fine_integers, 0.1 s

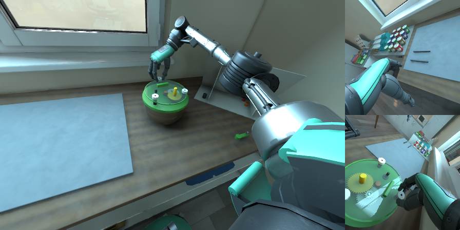R 619 -326 159, -1 3 -100, 6 100 3, 20, tips 15 29 125, 24 63 126, 6 64 126, -10 40 66, -21 39 60. L 389 429 212, 0 0 -100, -86 -51 0, 96, tips 15 12 123, 21 -106 124, 4 -106 125, -13 -107 122, -28 -104 102. Base. Head -35 35. Camera 161 -50 448, 54 -47 -70, -56 -82 12
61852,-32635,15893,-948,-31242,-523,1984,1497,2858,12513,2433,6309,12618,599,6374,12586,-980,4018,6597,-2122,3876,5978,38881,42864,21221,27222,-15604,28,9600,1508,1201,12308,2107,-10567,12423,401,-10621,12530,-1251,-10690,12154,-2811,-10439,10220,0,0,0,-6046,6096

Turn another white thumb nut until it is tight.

61877,-32631,15834,-2997,-31207,-465,324,1697,4858,11813,2234,5309,12218,599,5674,12186,-980,4018,6297,-2022,3876,5678,38883,42849,21218,27223,-15605,26,9600,1508,1201,12308,2107,-10567,12423,401,-10620,12530,-1251,-10690,12154,-2811,-10439,10220,0,-3,-1,-6050,6092
